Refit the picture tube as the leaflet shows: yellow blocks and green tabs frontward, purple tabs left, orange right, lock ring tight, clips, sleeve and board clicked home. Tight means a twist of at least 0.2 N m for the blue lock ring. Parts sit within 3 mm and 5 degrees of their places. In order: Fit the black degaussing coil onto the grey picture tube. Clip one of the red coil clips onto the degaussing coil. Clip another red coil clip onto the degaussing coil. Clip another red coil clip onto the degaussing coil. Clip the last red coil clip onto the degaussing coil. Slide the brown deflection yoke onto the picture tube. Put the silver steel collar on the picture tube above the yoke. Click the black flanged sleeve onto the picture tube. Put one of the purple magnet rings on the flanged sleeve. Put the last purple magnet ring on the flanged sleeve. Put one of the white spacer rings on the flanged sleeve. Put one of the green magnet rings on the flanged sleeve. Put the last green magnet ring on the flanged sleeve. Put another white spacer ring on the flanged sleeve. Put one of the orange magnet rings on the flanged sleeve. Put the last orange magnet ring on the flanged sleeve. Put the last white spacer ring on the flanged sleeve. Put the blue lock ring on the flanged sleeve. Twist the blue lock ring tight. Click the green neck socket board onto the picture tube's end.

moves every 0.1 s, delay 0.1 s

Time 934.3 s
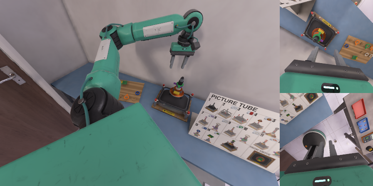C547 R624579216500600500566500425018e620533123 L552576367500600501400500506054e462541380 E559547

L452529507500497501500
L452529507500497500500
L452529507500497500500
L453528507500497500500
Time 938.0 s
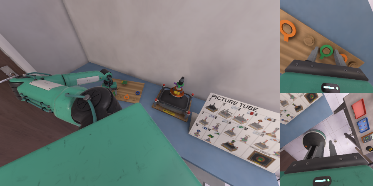C547 R625579216500600500566500425018e620532123 L439656385500600500401500483054e381570320 E559547

L499499500500500500460
L500499500500500500490e500504499
L500499499500500500490
L500499498500500500490
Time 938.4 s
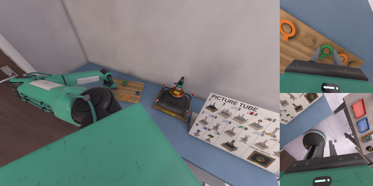C547 R625579216500600500566500425018e620532123 L439656385500600500401500483041e381571319 E559547

hold
hold
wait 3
L500493500
L501486499500499500500
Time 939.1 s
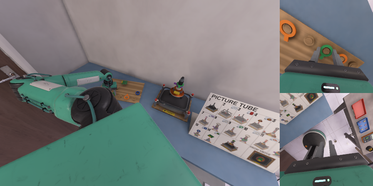C547 R625579216500600500566500425018e620532123 L439656385500600499401500483041e381571319 E559547

L508479497500494500500
L516476496500489500500e501499503
L524477495500485500500e504503508
L528481495500482500500e506504512
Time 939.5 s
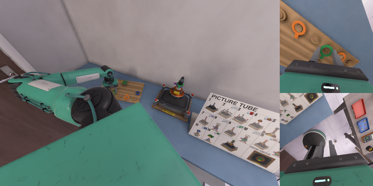C547 R625579216500600500566500425018e621532124 L444647384500600500404500472041e381570319 E559547

L530483495500481500500e507503515
L530483494500481500500e508503516
L530483494500481500500e509504517
L529483494500481500500
